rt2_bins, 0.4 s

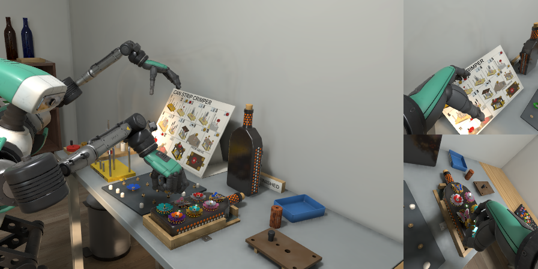R 567 -257 89, 1 1 -100, 83 -55 1, 12, tips 17 27 107, 17 65 108, 6 43 71, -10 41 63, -21 40 57. L 665 264 296, 20 -31 -93, -98 -4 -19, 96, tips 15 12 123, 21 -106 124, 4 -106 125, -13 -107 122, -28 -104 102. Base. Camera 354 -1146 555, 31 90 -30, 95 -31 4

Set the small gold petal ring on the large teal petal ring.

0 115 108 120 128 127 131 226 128 128 128 128 128 128 128 128 128 128 128 128 128 128 128 128 128 128 128 128 128 0 128 128 128 128 128 128 128 128 128 128 128 128 128 128 128 128 128 128
